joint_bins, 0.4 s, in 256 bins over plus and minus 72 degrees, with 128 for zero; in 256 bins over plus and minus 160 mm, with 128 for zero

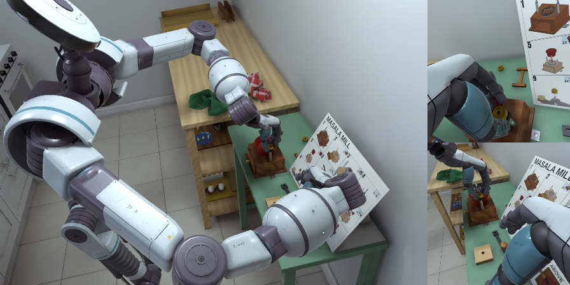R joints 79 38 -74 76 119 -74 -31, 676 -88 192, -54 19 -82, 34 94 0, 119, tips 21 -14 152, 30 130 154, 6 130 154. L joints 92 48 -101 119 42 -97 126, 616 215 154, 4 -2 -100, -65 -76 -1, 28, tips 21 -33 153, 34 -82 154, 9 -82 155. Torso joints 542. Base. Camera 516 -917 1111, -8 77 -63, 99 2 -11

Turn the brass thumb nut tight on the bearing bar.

128 128 128 128 128 128 128 255 128 128 128 128 128 128 128 128 128 126 123 132 123 136 118 145 60 128 128 128 128 128 128 128 128 128 128 128 128 128
